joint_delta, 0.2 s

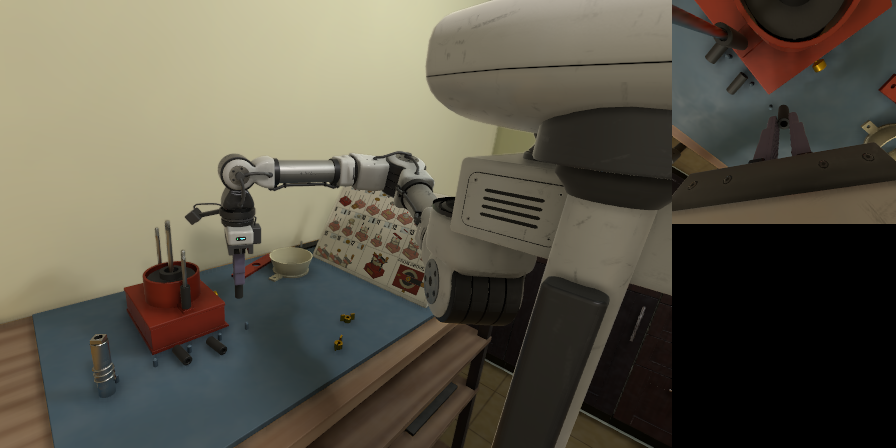R joints 45 103 -85 112 -76 89 2, 680 99 1023, 0 0 -100, 91 -41 0, 15. Torso joints 678. Base. Camera 89 435 1362, 65 -69 -30, -71 -70 7

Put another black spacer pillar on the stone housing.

R465542535426547539524485 B500500500
